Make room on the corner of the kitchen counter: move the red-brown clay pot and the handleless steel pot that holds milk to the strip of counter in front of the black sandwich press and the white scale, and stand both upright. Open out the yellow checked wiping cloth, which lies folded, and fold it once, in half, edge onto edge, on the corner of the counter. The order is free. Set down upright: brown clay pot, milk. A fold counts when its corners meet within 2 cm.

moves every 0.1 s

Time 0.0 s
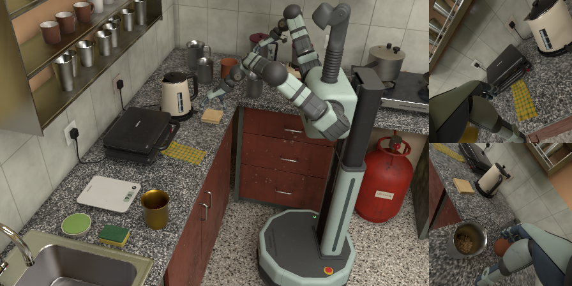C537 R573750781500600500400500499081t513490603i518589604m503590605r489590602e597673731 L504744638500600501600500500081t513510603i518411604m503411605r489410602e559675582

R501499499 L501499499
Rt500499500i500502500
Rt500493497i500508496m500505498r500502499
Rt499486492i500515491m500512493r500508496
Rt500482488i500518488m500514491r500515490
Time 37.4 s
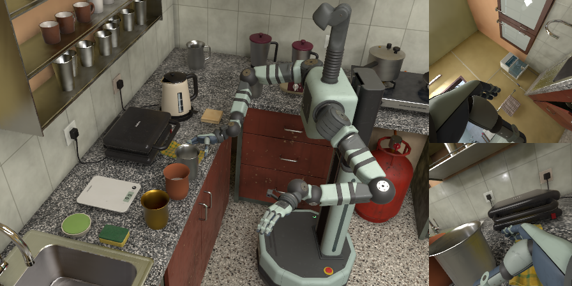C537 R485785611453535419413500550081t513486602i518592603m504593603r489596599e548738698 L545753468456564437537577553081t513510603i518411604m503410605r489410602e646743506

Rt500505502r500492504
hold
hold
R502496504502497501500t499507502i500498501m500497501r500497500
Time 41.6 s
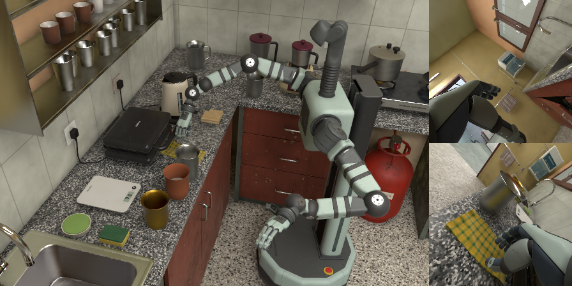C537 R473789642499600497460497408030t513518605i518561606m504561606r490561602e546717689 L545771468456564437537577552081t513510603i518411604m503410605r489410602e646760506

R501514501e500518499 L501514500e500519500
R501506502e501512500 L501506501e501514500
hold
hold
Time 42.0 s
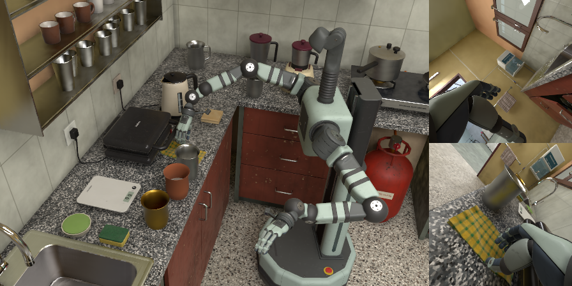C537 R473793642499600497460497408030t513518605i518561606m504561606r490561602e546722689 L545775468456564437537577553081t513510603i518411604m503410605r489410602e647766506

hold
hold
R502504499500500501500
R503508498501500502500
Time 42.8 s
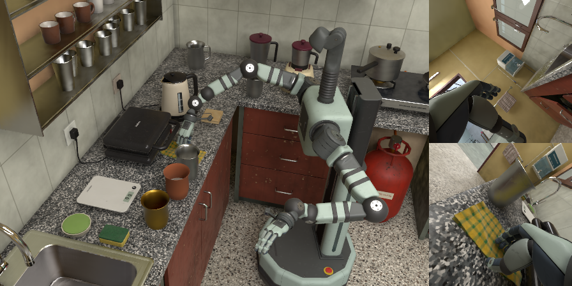C537 R474800640493600500459497409030t513518605i518561606m504561606r490561602e546723688 L545775468456564437537577553081t513510603i518411604m503410605r489410602e646766506

R502507500501500501500 L501499501
R502504501
hold
hold
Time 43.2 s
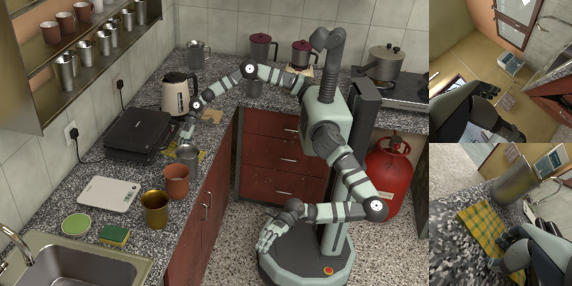C537 R474802640492600501459497409030t513518605i518561606m504561606r490561602e546723688 L545775468456564437537577553081t513510603i518411604m503410605r489410602e646766506

R501502501
hold
Rt500503500i500498500m500497500r500498500
R501501501t500506500i500494500m500494500r500495500
Rt500503500i500496500m500497500r500495500
Rt501513497i500492498m500496498r500493500
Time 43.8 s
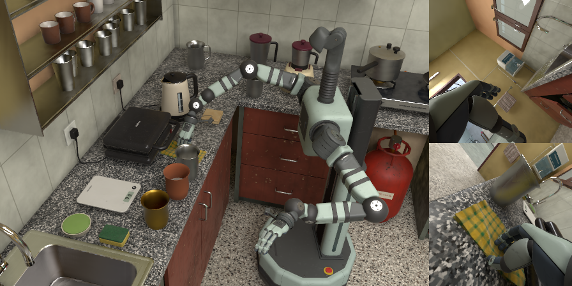C537 R474802640492600501459497409022t513522605i518557606m504556606r490556602e546723688 L545775468456564437537577553081t513510603i518411604m503410605r489410602e646766506

R502501502t503527490i499484495m500492497r500494500
Rt504534483i499480492m500489496r500495500 L501499501
Rt502521489i500487495r500497500
Rt501511495i500492497m500497499r500497500
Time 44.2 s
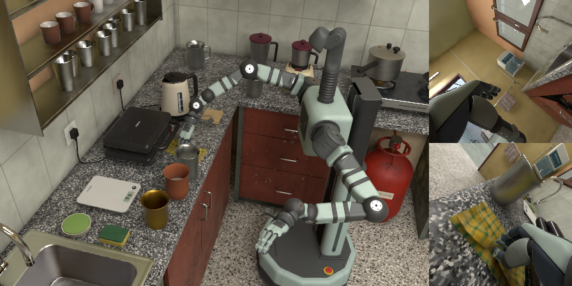C537 R474803640493600501459498409000t514539600i518549603m503547602r490551602e546723688 L545775468456564437537577553081t513510603i518411604m503410605r489410602e646766506

Rt501506498i500493498m500500501r500497500
Rt500502500i500495499m500501501r500497500
Rt500500501i500496500m500501501r500497500
Rt500498502i500497500
R501499501t500501500i500496499m500499500r500498500
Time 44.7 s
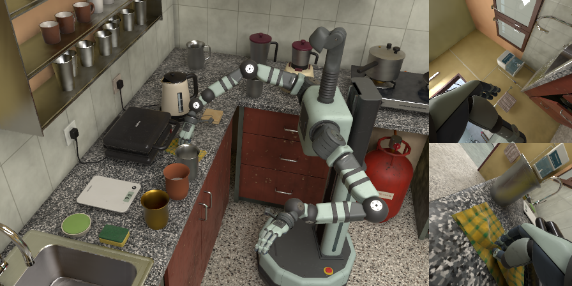C537 R474802640492600501459498409000t513536602i518548604m503548604r490546602e546723688 L545775468456564437537577553081t513510603i518411604m503410605r489410602e646766506

R501499501t501505498i500495498m500498500
R501498501i499494498
Rm500498500r500499500
hold
Rt501506498i500494498
hold
R501498500
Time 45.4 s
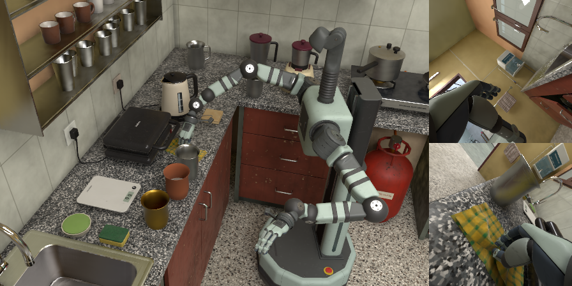C537 R474802640493600501459498409000t513537602i517548604m503546604r490545602e546723688 L545775468456564437537577553081t513510603i518411604m503410605r489410602e646766506

R502495500m500499500r500499500
R503491499
R503485498
R504482497t501507498
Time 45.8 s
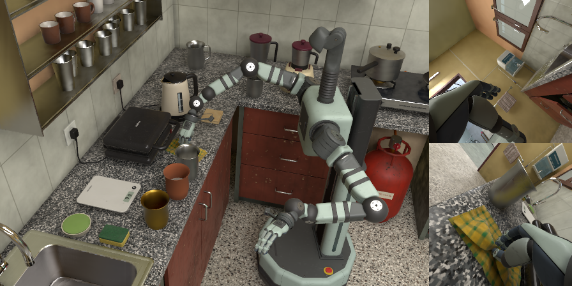C537 R475798639492600501459498409000t513537602i518548604m503546604r490544602e547720688 L545775468456564437537577553081t513510603i518411604m503410605r489410602e646766506

R504484497
R502489498i500493498m500498499
R501495500r500499500
Rt501507497
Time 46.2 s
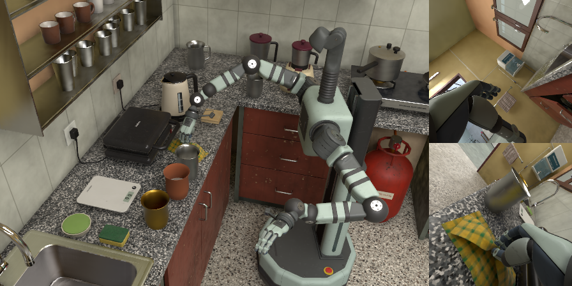C537 R476794638493600501459498409000t514537602i518548605m503546604r490544602e548717688 L545775468456564437537577553081t513510603i518411604m503410605r489410602e646766506

Ri499492498
R501499501
R502498500i499492497m500498499
R505493499499500499500t501508497r500499500
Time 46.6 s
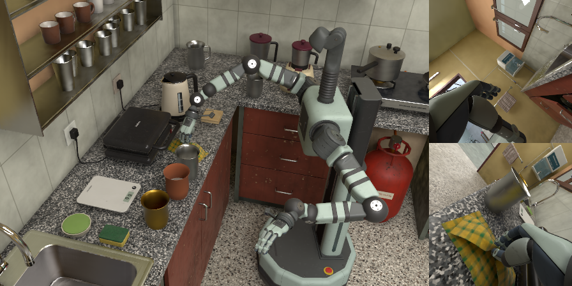C537 R476794638493600501459498409000t513537603i518547605m503546604r490543602e548717688 L545775468456564437537577553081t513510603i518411604m503410605r489410602e646766506

R508486498499501498500m500498500
R513476496500503497500
R517467495500505497500
R518460496499507497500
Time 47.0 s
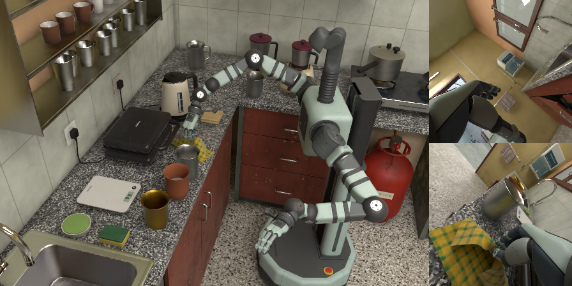C537 R481784636497600501455499411000t513537603i518547605m503545604r490542602e551709689 L545775468456564437537577553081t513510603i518411604m503410605r489410602e646766506

R517456499499509497500t501509497
R514454505500512498500
R512453510500515499500m501498499
R511453515499518499500i499491497m501497499
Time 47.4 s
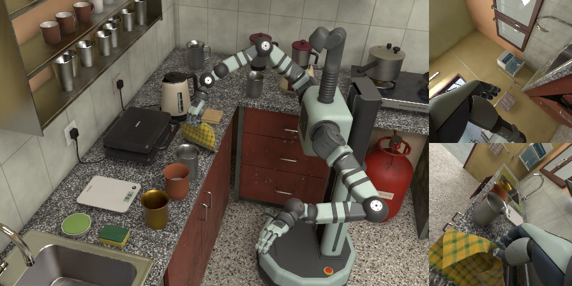C537 R487765638500600500440500420000t513537603i518548605m503545605r490542602e561695691 L545775468456564437537577553081t513510603i518411604m503410605r489410602e646766506

R511457521499520499500r500499500
R512463529500522500500e527479513
R514471536501524500500t501509496
R515480541500525500500
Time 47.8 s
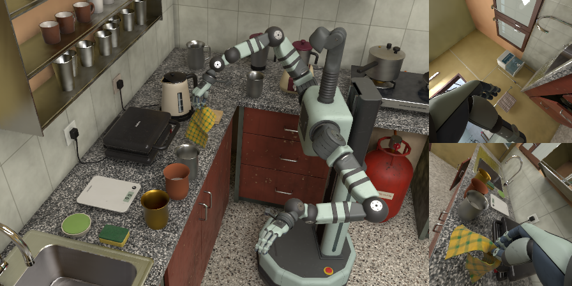C537 R491749649500600500417500444000t513537603i517548605m504545605r490541602e574686697 L545775468456564437537577553081t513510603i518411604m503410605r489410602e646766506

R515487545500525500500
R515493547500524500500
R515496547500525500500
R516497549500526500500
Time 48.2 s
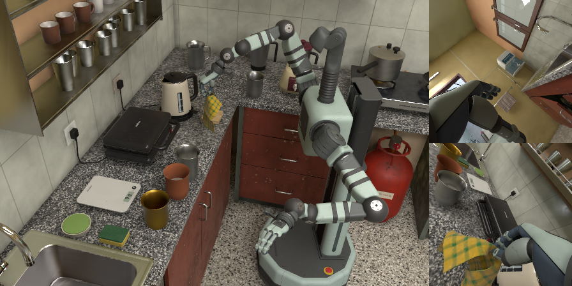C537 R498745669500600499402500478000t513537603i517547605m504545605r490541602e585681704 L545775468456564437537577553081t513510603i518411604m503410605r489410602e646766506

R515497548501525500500
R514498547501524499500
R514499547500525499500
R513500547500525500500
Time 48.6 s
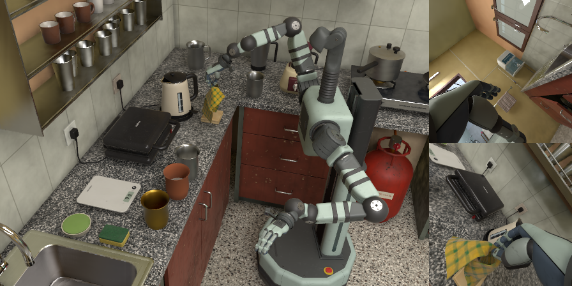C537 R504744689500600500401500516000t513537603i517547605m504545605r490541602e593679707 L545775468456564437537577553081t513510603i518411604m503410605r489410602e646766506

R512501548500525500500
R511502546500525500500e502501504
R509503545501525500500e498502503
R508504545501526500500
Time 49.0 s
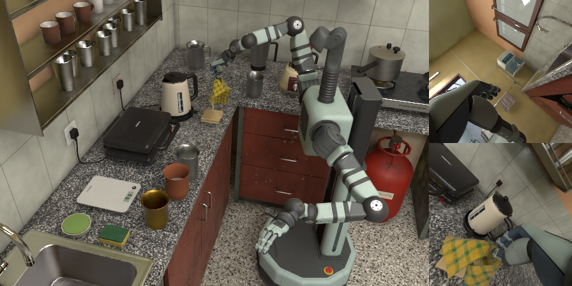C537 R508745709500600500414500552000t513537603i517547605m504545605r490541602e596679709 L545775468456564437537577553081t513510603i518411604m503410605r489410602e646766506

R508504544500525500500
R507505542500525500500
R507506542500525500500
R506506541500525499500
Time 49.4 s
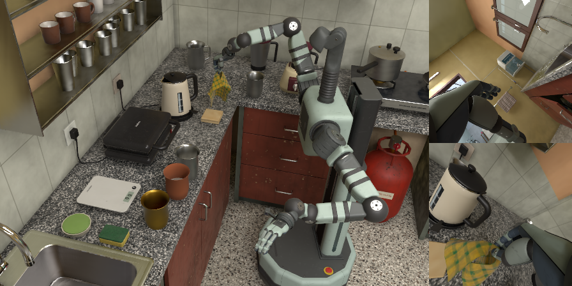C537 R511747728500600500440500580000t513537603i517547605m504545605r490541602e592681709 L545775468456564437537577552081t513510603i518411604m503410605r489410602e646766506

R506506542500526499500
R506506541501525500500
R506506542501524500500
R506505541500524500500
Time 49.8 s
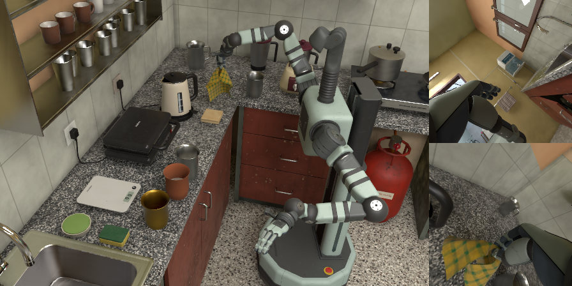C537 R513750746500600500474500597000t513537603i517547605m504545605r490541602e583685709 L545775468456564437537577553081t513510603i518411604m503410605r489410602e646766506

R505505537500522500500
R504504527501516500500
R503502517501510500500
R502500508
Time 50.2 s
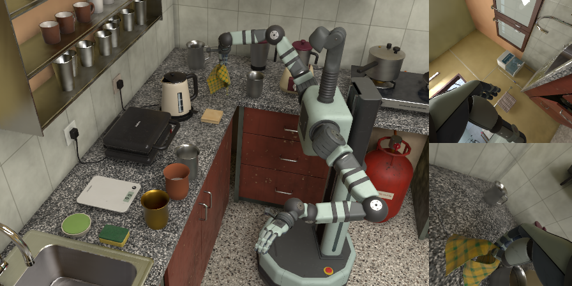C537 R514752758500600500499500600000t513537603i517547605m504545605r490541602e575690708 L545775468456564437537577552081t513510603i518411604m503410605r489410602e646766506

hold
R502500500
hold
hold
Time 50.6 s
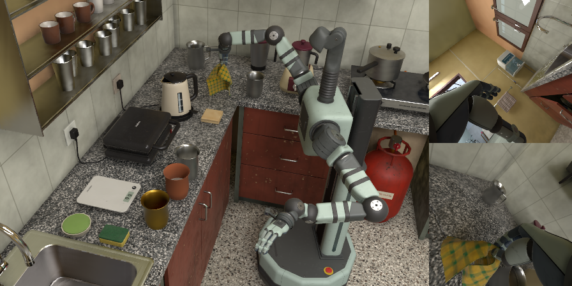C537 R515752759500600500500500600000t513537603i517547605m504545605r490541602e575690709 L545775468456564437537577553081t513510603i518411604m503410605r489410602e646766506

hold
hold
R501500500
hold
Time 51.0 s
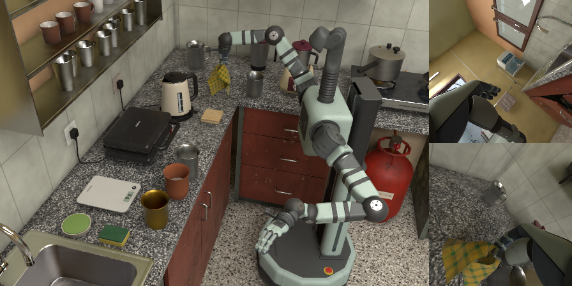C537 R515752759500600500500500600000t513537603i517547605m504545605r490541602e575690709 L545775468456564437537577552081t513510603i518411604m503410605r489410602e646766506

hold
hold
hold
hold
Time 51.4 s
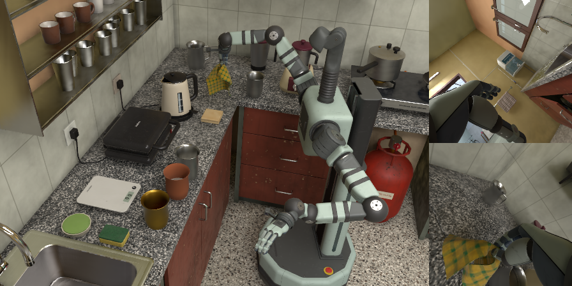C537 R515752759500600500500500600000t513537603i517547605m504545605r490541602e575690708 L545775468456564437537577552081t513510603i518411604m503410605r489410602e646766506

hold
hold
hold
hold
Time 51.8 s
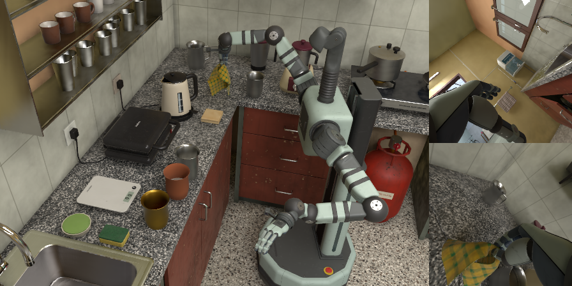C537 R515752759500600500500500600000t513537603i517547605m504545605r490541602e575690708 L545775468456564437537577552081t513510603i518411604m503410605r489410602e646766506

hold
hold
hold
hold
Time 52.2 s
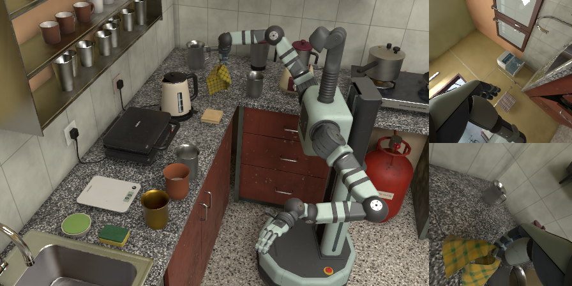C537 R515752759500600500500500600000t513537603i517547605m504545605r490541602e575690708 L545775468456564437537577552081t513510603i518411604m503410605r489410602e646766506

hold
hold
hold
hold
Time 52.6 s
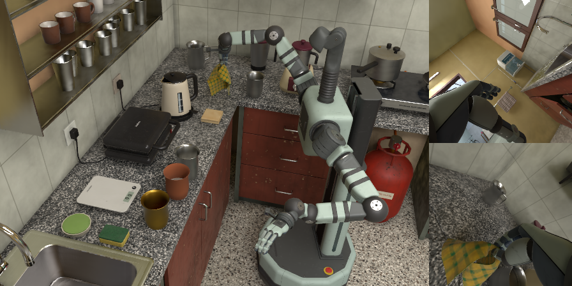C537 R515752759500600500500500600000t513537603i517547605m504545605r490541602e575690708 L545775468456564437537577552081t513510603i518411604m503410605r489410602e646766506

hold
hold
hold
hold
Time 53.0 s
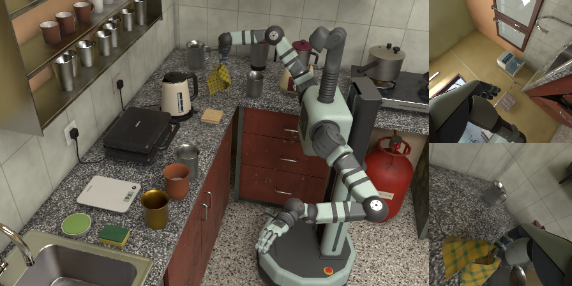C537 R515752759500600500500500600000t513537603i517547605m504545605r490541602e575690708 L545775468456564437537577552081t513510603i518411604m503410605r489410602e646766506

hold
hold
hold
hold
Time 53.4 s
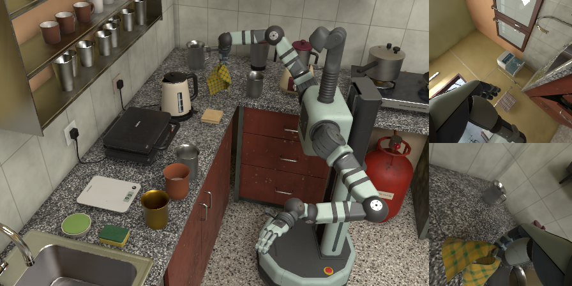C537 R515752759500600500500500600000t513537603i517547605m504545605r490541602e575690708 L545775468456564437537577552081t513510603i518411604m503410605r489410602e646766506

hold
hold
hold
hold
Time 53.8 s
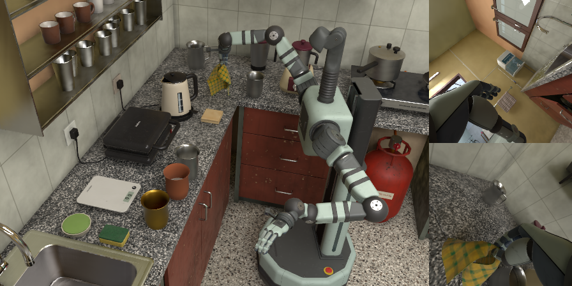C537 R515752759500600500500500600000t513537603i517547605m504545605r490541602e575690708 L545775468456564437537577552081t513510603i518411604m503410605r489410602e646766506

hold
hold
hold
hold
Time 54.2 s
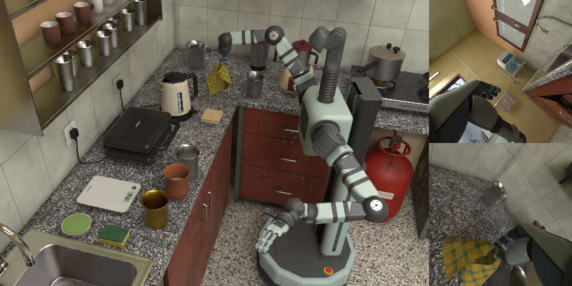C537 R515752759500600500500500600000t513537603i517547605m504545605r490541602e575690708 L545775468456564437537577552081t513510603i518411604m503410605r489410602e646766506

hold
hold
hold
hold
hold
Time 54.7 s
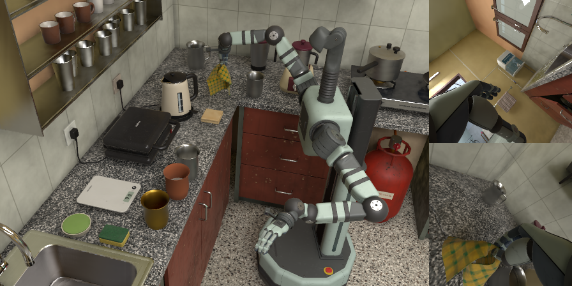C537 R515752759500600500500500600000t513537603i517547605m504545605r490541602e575690708 L545775468456564437537577552081t513510603i518411604m503410605r489410602e646766506

hold
hold
hold
R501505503
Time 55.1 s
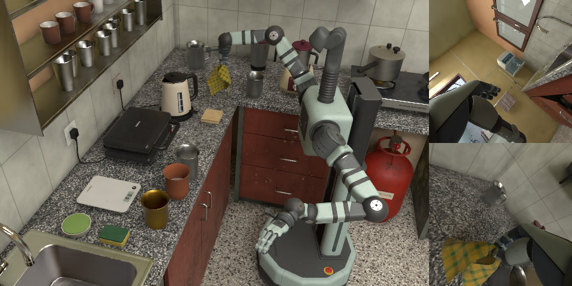C537 R515752759500600500500500600000t513537603i517547605m504545605r490541602e575690708 L545775468456564437537577552081t513510603i518411604m503410605r489410602e646766506

R501511505
R501519509499501500500
R501526514
R501529518499500501500
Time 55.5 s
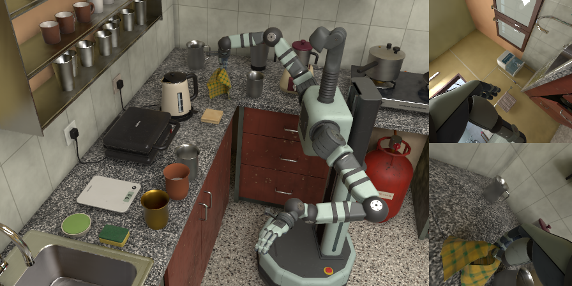C537 R514762763500600499500501600000t513537603i517547605m504545605r490541602e573694712 L545775468456564437537577553081t513510603i518411604m503410605r489410602e646766506

R501530521498500501500
R501529523497500500500
R501527524496500500500
R501526524496500500500
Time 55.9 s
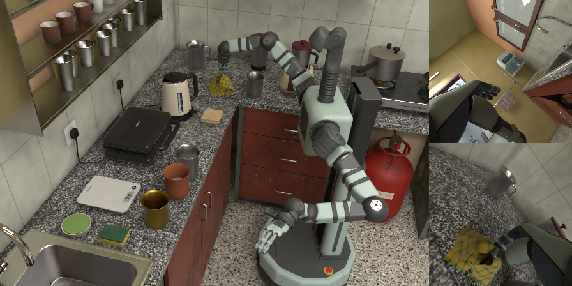C537 R515774773500600494500506600000t513537603i517547605m504545605r490541602e571702719 L545775468456564437537577552081t513510603i518411604m503410605r489410602e646766506

R501525525497500500500
R501524525497500501500
R501524525498500501500
R502523525498500500500
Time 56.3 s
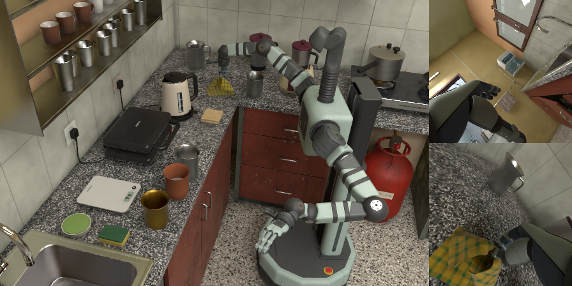C537 R515785784500599490500510599000t513537603i517547605m504545605r490541602e568712723 L545775468456564437537577552081t513510603i518411604m503410605r489410602e646766506

R501521525
R501520524
R501520525
R501519524501500501500
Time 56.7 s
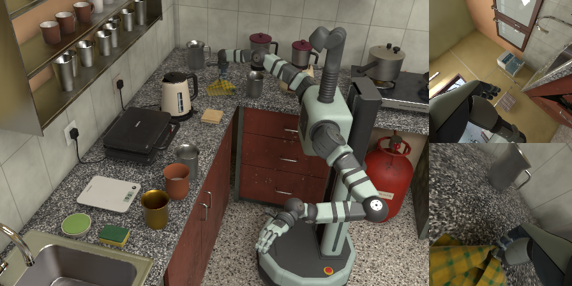C537 R515794795500599489500511599000t513537603i517547605m504545605r490541602e564725726 L545775468456564437537577552081t513510603i518411604m503410605r489410602e646766506

R501517523503500501500
R501514521504500501500
R501511519506500500500
R501509516507500500500
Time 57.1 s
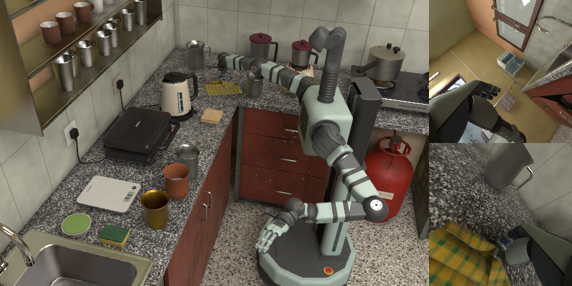C537 R515801804501600496500504600000t513537603i517547605m504545605r490541602e562739727 L545775469456564437537577552081t513510603i518411604m503410605r489410602e646766506

R500507513507500501500
R501504510506500501500
R501502505504500500500
R501501502
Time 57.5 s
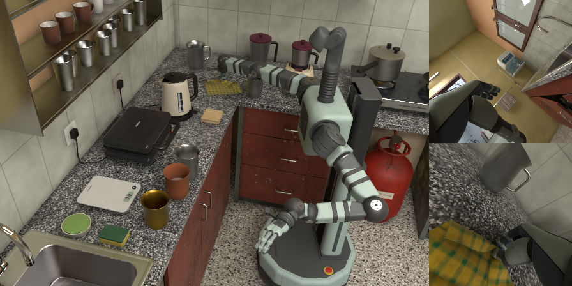C537 R515803808500600503500497600000t513537603i517547605m504545605r490541602e563745727 L545775468456564437537577552081t513510603i518411604m503410605r489410602e646766506

hold
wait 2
Rt500502499i500498499m500503500r499506501
Rt500487501i501509500m499513501r499513501
Rt500478501i500516500m500516500r500520500
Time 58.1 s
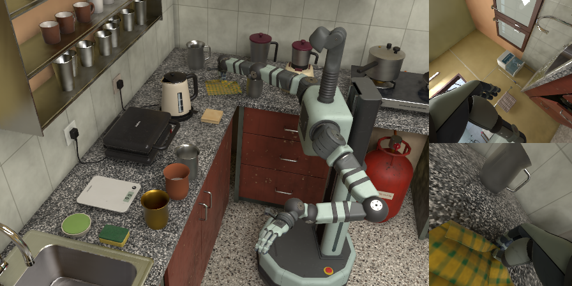C537 R514803808500600503500497600002t513535603i517549605m504549605r489547603e563746727 L545775468456564437537577552081t513510603i518411604m503410605r489410602e646766506

Rt500477501i500518500m500515500
Rt500480501i500513500m500511500r501509499
Rt500485500i500505500m500506500r500507499
Rt500489500m500502500r500505500
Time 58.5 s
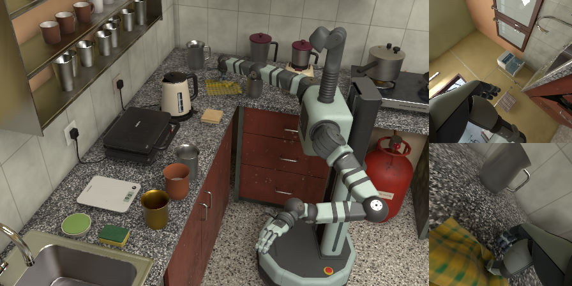C537 R515802808500600503500497600042t513512604i518566605m504566605r490563602e563746727 L545775468456564437537577552081t513510603i518411604m503410605r489410602e646766506

Ri500499500
Rt500497500
Rt500499500
Rt500501500
Rt500502501
Rt500503501
Rt500504501
R501501500501500500500t500505500
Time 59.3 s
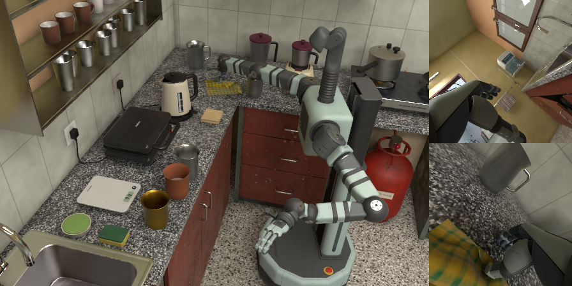C537 R515802807500600503500497600045t513508605i517566605m504566605r489566602e563746727 L545775468456564437537577553081t513510603i518411604m503410605r489410602e646766506

R501501502503500500500t500505500
R500500504505499500500t500505500
R499500506507499500500t500505500
R498499508509498500500
